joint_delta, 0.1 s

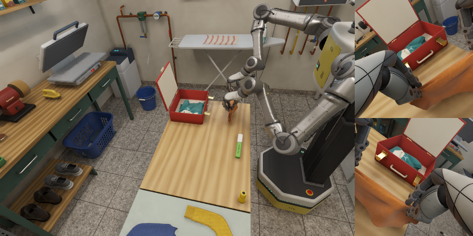R joints 95 42 -124 124 23 -58 130, 571 -45 131, 1 7 -100, 99 11 2, 4, tips 16 35 135, 26 54 135, 7 56 136, -11 52 132. L joints 27 31 -42 126 14 -93 56, 569 126 132, 2 -7 -100, -100 7 -2, 3, tips 16 -36 135, 24 -53 135, 7 -57 135, -11 -51 131. Torso joints 779. Base. Camera 518 1099 934, 29 -68 -67, -95 -31 -10

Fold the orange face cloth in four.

R500500500500500500499496t503521493i496488495m499494497r500500500 L500500500501501500499497t503479493i498510496m499505498r500500500 B500500500
